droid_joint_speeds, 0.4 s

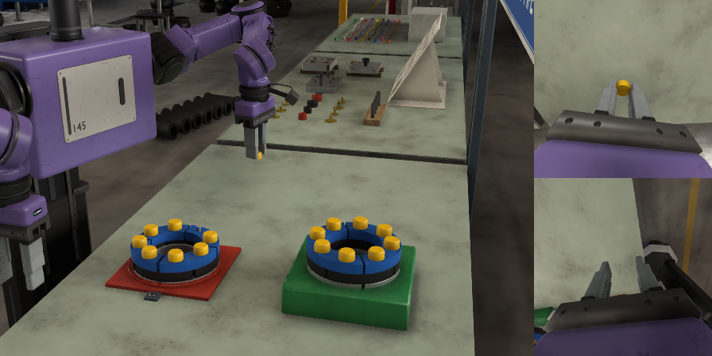R joints 120 94 67 120 51 120 61, 392 -415 114, 0 0 -100, -96 -26 0, 44. L joints 145 75 39 140 68 101 31, 341 259 104, 0 2 -100, 7 -100 -2, 25. Torso joints 722. Base. Camera 1167 -918 595, -52 77 -36, 83 56 0

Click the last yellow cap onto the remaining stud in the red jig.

[0.00, 0.00, 0.00, 0.00, 0.00, 0.01, 0.00, 0.53, -0.47, -0.99, 0.53, -0.39, 0.48, -0.46, 0.65, 1.00, -0.001, 0.000, 0.000, 0.000]
